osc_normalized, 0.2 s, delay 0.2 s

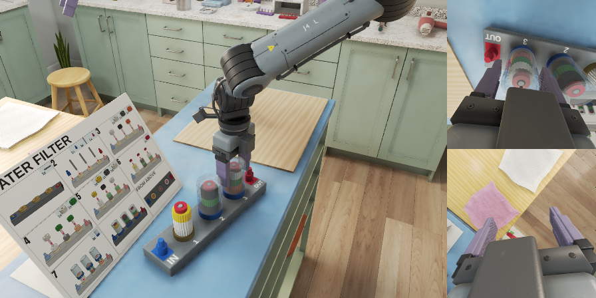R 429 -382 353, 46 -14 -88, -29 -96 0, 94. L 375 291 93, -1 0 -100, 99 15 -1, 66. Base. Camera 839 780 638, -54 -61 -58, -74 67 -1

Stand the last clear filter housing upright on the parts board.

[0.000, 0.000, 0.000, 0.000, 0.000, 0.000, -1.00, -0.016, -0.025, 0.233, -0.085, -0.015, -0.030, -0.41, 0.000, 0.000, 0.000]
